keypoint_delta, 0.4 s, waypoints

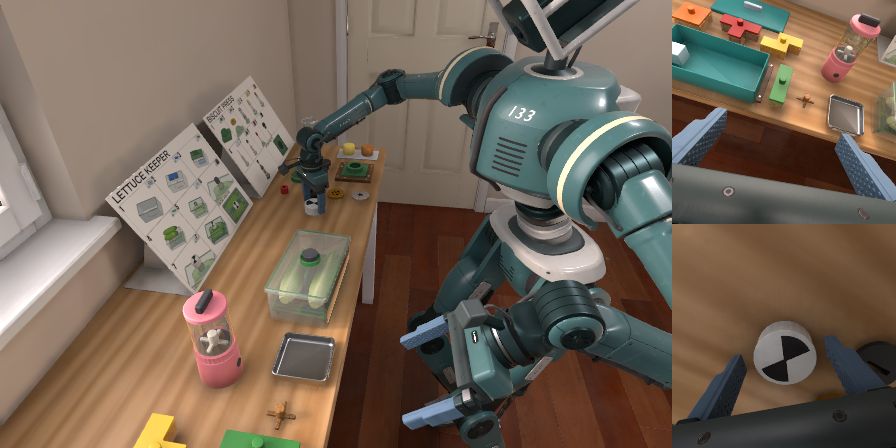R -81 734 1168, 1 100 0, -52 0 85, 80. L 92 509 374, -77 64 9, 9 -2 100, 110. Base. Camera 761, -1 57 82, 100 2 0

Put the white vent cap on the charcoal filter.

R500508501500500500498500499 L500500500 B500500500
